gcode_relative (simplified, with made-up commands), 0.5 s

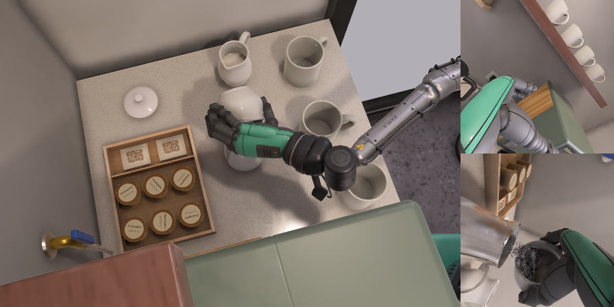R 449 -668 163, -18 -93 -32, 98 -20 1, 79, tips 16 1 125, 21 93 125, 4 96 125, -13 91 121, -27 89 109. L 468 115 489, 11 -99 -2, -99 -11 1, 96, tips 15 12 123, 21 -106 124, 4 -106 125, -13 -107 122, -28 -104 102. Camera 598 -382 889, -12 -29 -95, -86 51 -5

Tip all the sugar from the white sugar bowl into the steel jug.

T1 G91 G1 X3.3 Y6.4 Z4.3 A-9.5 B3.8 C2.7 S63.5
T1 M100 (middle) -0.9 -0.3 0.8
T1 M100 (ring) 1.4 -0.4 0.0
